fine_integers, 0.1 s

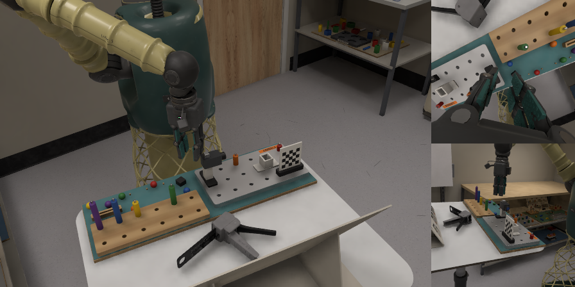R 674 21 157, -1 1 -100, -47 -88 0, 30. Camera 1524 -30 785, -80 11 -59, 18 98 -6
67449,2149,15740,-30402,7630,188,2962

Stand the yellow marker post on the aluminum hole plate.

69235,-1457,15737,-30955,5233,157,2964
